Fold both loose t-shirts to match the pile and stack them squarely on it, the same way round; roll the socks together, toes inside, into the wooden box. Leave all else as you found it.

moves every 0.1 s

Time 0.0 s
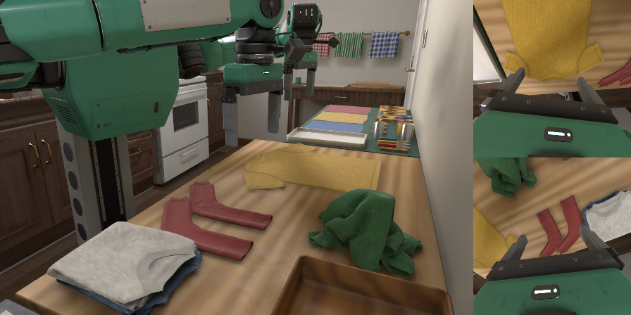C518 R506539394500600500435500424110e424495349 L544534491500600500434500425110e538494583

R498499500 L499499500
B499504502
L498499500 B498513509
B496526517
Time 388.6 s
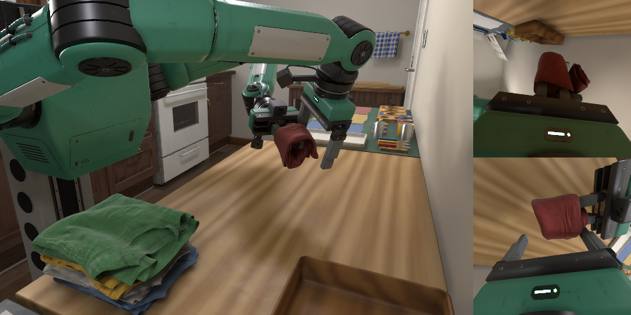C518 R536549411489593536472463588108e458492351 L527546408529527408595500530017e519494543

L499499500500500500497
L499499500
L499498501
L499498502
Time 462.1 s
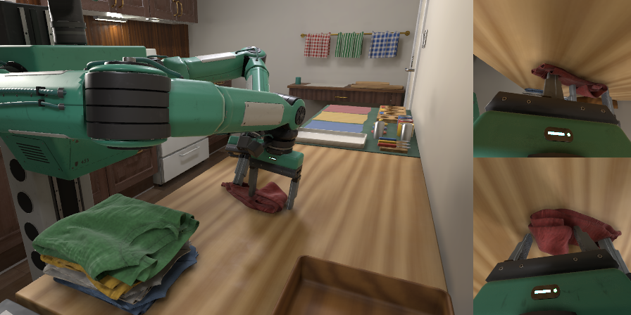C518 R517586426490599505413489548087e463516352 L498585447471574439590500457000e511512568

hold
R500499499500500500493
R502499498501500500483 L499500500
R503499497501500501500
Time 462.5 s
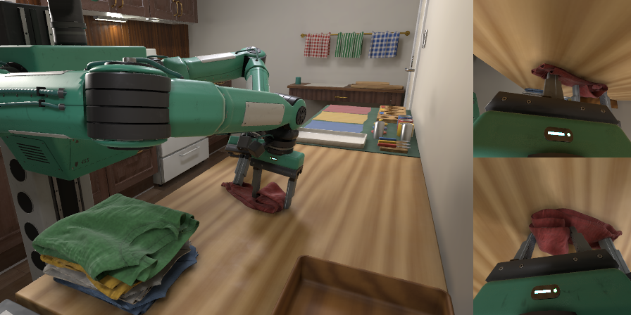C518 R518586426490599505413488547070e463517352 L498585447471574439590500457000e511512568

R503499497501500502490 L499501499
R504500497501500502500
R504500497501500502490
R504499497502500503500
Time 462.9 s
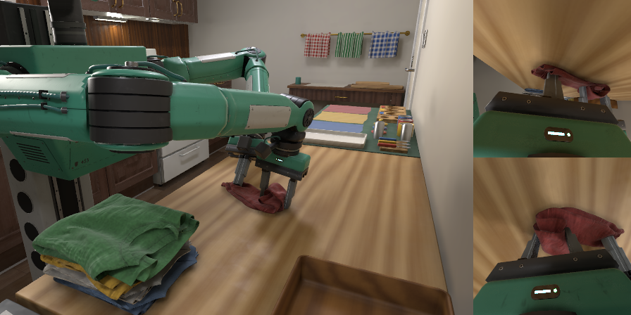C518 R520586425487599507413485547051e464518353 L498585447471574439590500457000e511512568

R503499497502500504490
R503500497502500504500
R503499497503500504492
R504500497503500505500
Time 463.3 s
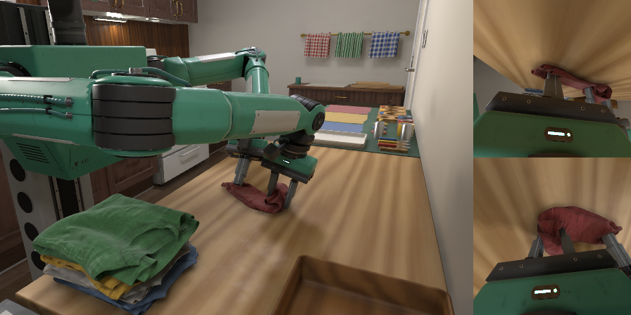C518 R522586424480597511414477547032e464520354 L498585447471574439590500457000e511512568

R503499498504500506495
R503500498504500507500
R502500498504500507496
R502501498504500506500
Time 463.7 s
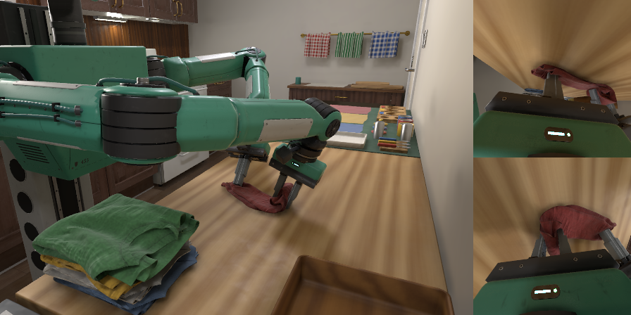C518 R523586423470594517418465545022e466523357 L498585447471574439590500457000e511512568

R501501498503500506500
R501502498502500503500
hold
R500502498500500500500
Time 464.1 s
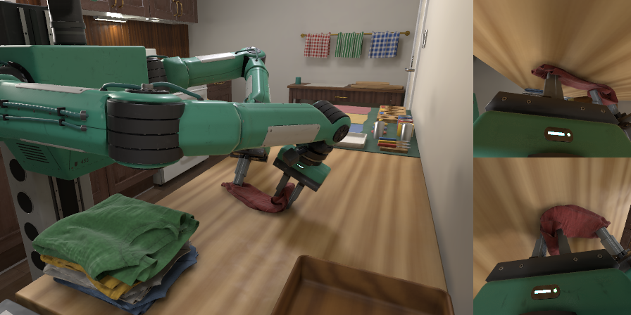C518 R523585423464591520420459543022e466525359 L498585447471574439590500457000e511512568

hold
hold
hold
R500502498499500499497
hold
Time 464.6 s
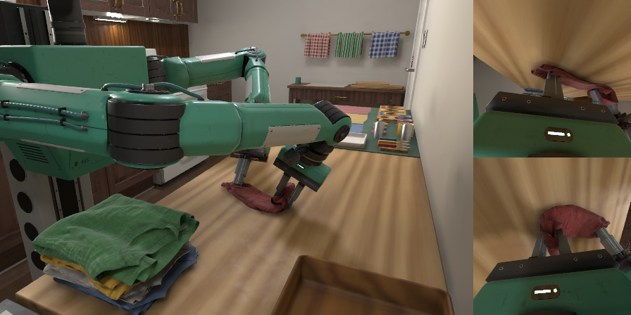C518 R523585423463591519420459543020e467525359 L498585447471574439590500457000e511512568

R500501499499500498497
R499500500
R498499500499501498500
R498499500499502498497
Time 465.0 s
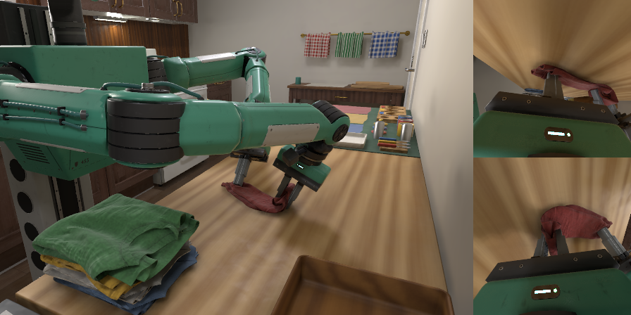C518 R523586423465592518419461545017e466524358 L498585447471574439590500457000e511512568

R498498500499502497500
R498497500498503496500
R497497500497504495500
R497498500496506493500
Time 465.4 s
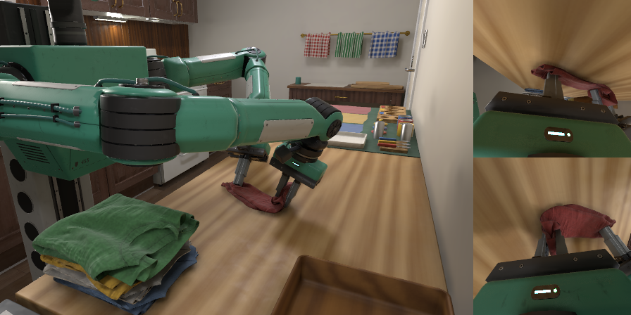C518 R523585423472594517420467549014e465522356 L498585447471574439590500457000e511512568

R496498499495508492500
R495497499494509491503 L499500500
R495496500492510490500e495481493 L500497504
R494497500491510489497 L501494508
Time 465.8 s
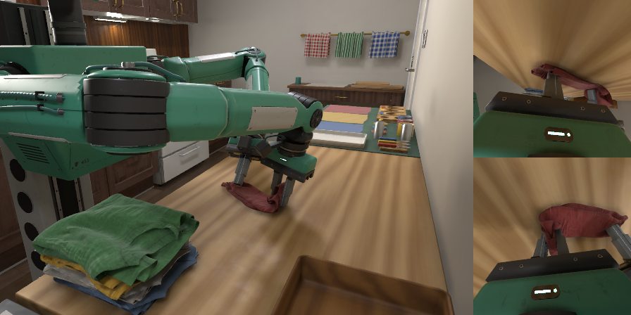C518 R522585423485598512423481561017e463516351 L498585447471574439590500457000e510512569

R494497501491510489500 L502491511
R495497500491509490500 L504488512
R496497500490507491500 L506487515
R496497501490505491500 L507485517499500501500
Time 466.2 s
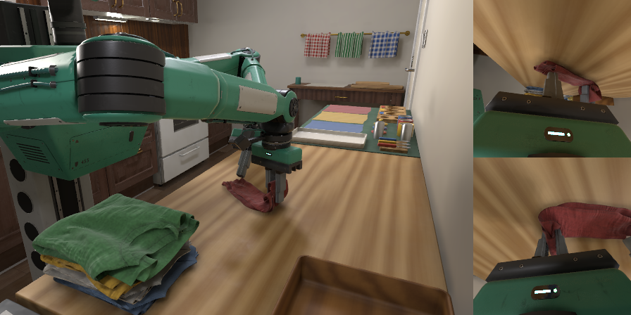C518 R520584423503600496432505573014e462508352 L500580454471574439590500457000e505513576

R496497501490504491500 L510484518498500501500
R496497500490503491503 L513483518498500501500
R496497500490503491500 L516482518498500501500
R496498500490503492500 L519481518497500501500
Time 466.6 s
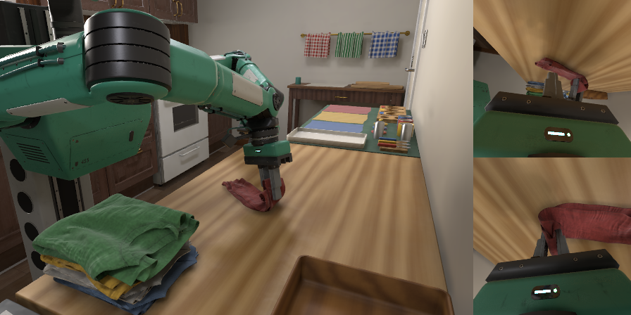C518 R518583423515597482437523574017e463501357 L505574461470572437590500457000e497515585

R497498501489503492497 L522481518497500502500
R497498501489503492500 L524481518497500502500
R497498500490502492500 L526481517497500501500
R497498500490502492500 L526481516498500501500
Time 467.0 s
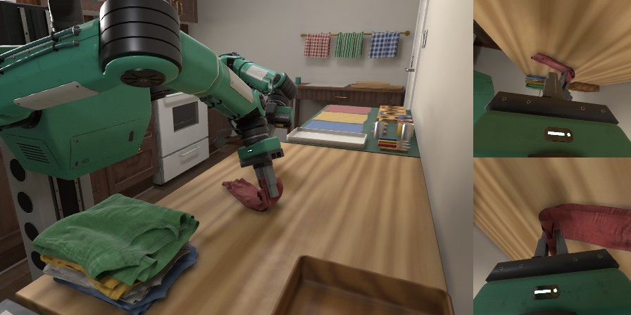C518 R517582424527589464446545571015e466497365 L518564470468567433590500457000e492517589

R497497500490502492500 L526482515498500501500e500496499
R496498501490501493500 L525484513498500501500e501494499
R497498501491501493500 L522485511498500500500
R498498500491501494500 L518487510498500500500
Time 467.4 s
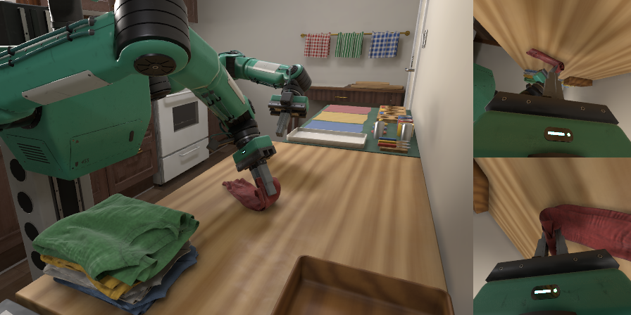C518 R517582424536579451453561564015e467494374 L529557476467565431590500457000e491515589

R498498500492501494500 L510492506
R497499500492501494500
R497499500493500495500 L499499499
R498498500494500496500
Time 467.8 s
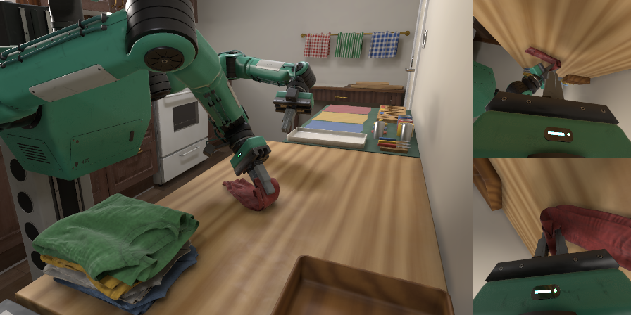C518 R516582424542570442459572557015e469493381 L532555478467564431590500457000e492515589

R499498500
R499499500499500499500
hold
hold
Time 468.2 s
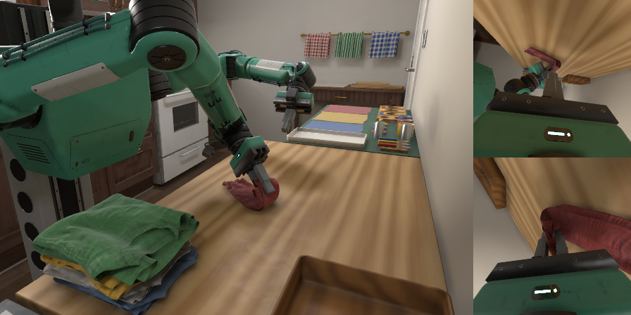C518 R516581424543567439461574554015e469492383 L532555478467564431590500457000e492515589

hold
R498499501500500500503
R497499502500500500506
R497500502502500501500
R496500503504500502500
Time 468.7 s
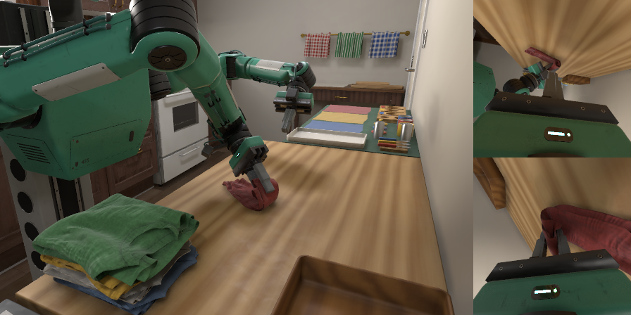C518 R516581425543568440460574555021e469493383 L532555478467564431590500457000e492515589

R496499503506500504500
R496499504508500505505
R496499504510500507500
R495499505512500509504
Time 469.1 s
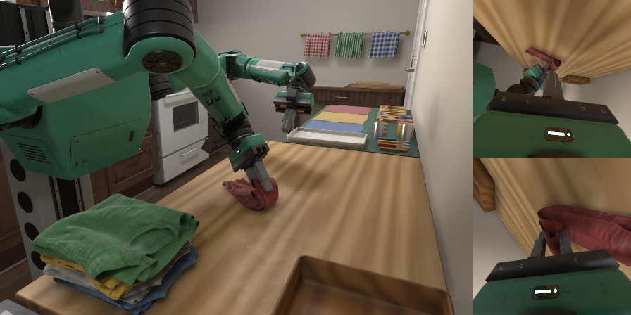C518 R514581427538576447456565562026e468494377 L532555478467564431590500457000e492515589

R495500504514500510500
R495501505515500510505
R495500505514500510500
R495500505513500509506e497509484
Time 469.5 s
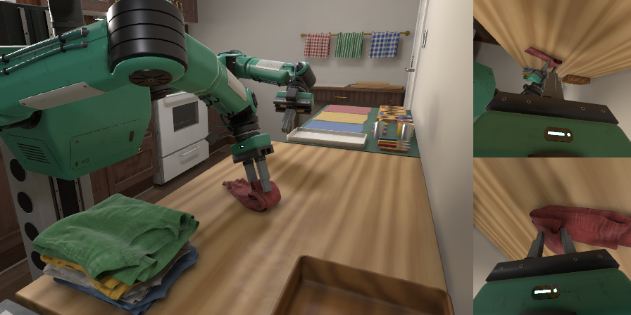C518 R513582429525590465448543573035e466498367 L532555478467564431590500457000e492515589

R495500506511500508500e497508486
R494500506510500507505
R494500505509500506500
R495499504507500505505
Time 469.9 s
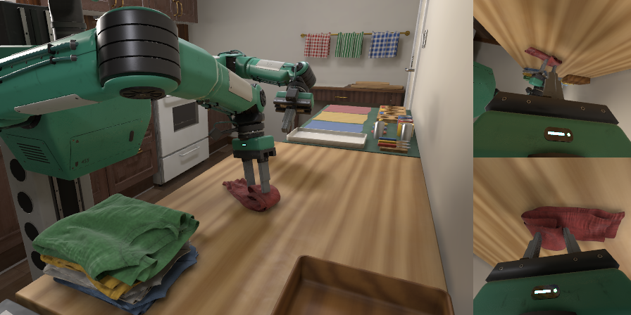C518 R510582432513598482443522579046e465502361 L532555478467564431590500457000e492515589

R496500505506500504500
R497499504504500503500
R497499502502500501500
R498499500501500500500
